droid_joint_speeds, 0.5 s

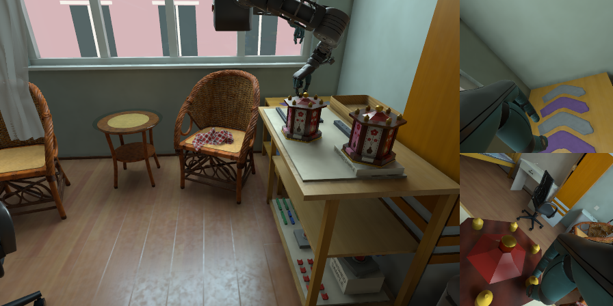R joints 68 24 -103 94 99 -91 -125, 333 -84 983, 0 0 -100, -96 -27 0, 5, tips 15 32 124, 15 61 125, 7 44 66, -10 41 58. L joints -19 79 15 100 54 -59 45, 500 596 1147, 0 0 -100, -87 -50 0, 14, tips 15 -26 124, 15 -68 126, 6 -44 74, -10 -40 66. Torso joints 553. Base. Camera -122 -1437 1375, 7 88 -47, 100 -7 0

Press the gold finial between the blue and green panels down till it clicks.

[0.01, 0.01, 0.01, 0.02, 0.01, -0.01, 0.01, 0.77, -0.001, -0.029, 0.001, -0.002, 0.027, 0.001, 0.000, -0.002, 0.010, 0.000, 0.000, 0.011, 0.00, 0.00, 0.00, 0.00, 0.00, 0.00, 0.00, 0.86, 0.000, 0.000, 0.000, 0.000, 0.000, 0.000, 0.000, 0.000, 0.000, 0.000, 0.000, 0.000, 0.000, 0.000, 0.000, 0.000]
